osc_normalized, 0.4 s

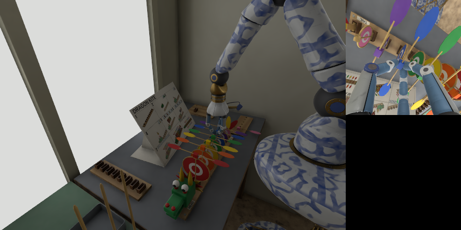R 409 -59 141, -6 3 -100, 0 100 3, 7, tips 0 -20 146, 5 4 145, -6 4 145. Base. Camera 186 618 592, 50 -73 -46, -84 -55 -4

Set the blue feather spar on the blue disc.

[0.000, 0.000, 0.000, 0.000, 0.000, 0.000, 0.75, 0.000, -0.093, 0.024, 0.102, 0.065, 0.040, -0.095, 0.056, 0.038, 0.000, 0.000, 0.000]
